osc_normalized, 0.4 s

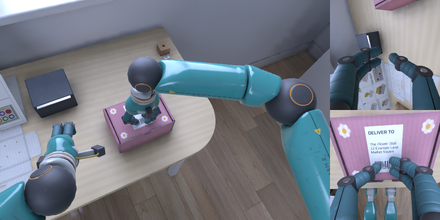R 593 -41 98, 5 0 -100, 5 -100 0, 14, tips 0 -16 145, 12 16 147, -12 15 147. L 574 155 170, 65 -9 -76, -74 18 -65, 13, tips 0 16 145, 12 -15 146, -12 -15 146. Base. Camera 309 84 746, 39 -28 -88, -41 -91 11

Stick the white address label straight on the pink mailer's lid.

[-0.001, -0.013, 0.192, 0.000, 0.000, 0.000, 0.30, 0.000, -0.128, -0.003, 0.000, 0.127, 0.001, 0.000, 0.128, 0.000, 0.000, 0.000, 0.000, 0.000, 0.000, 0.000, 0.37, 0.000, 0.106, 0.000, 0.000, -0.106, 0.000, 0.000, -0.112, 0.000, 0.000, 0.000, 0.000]
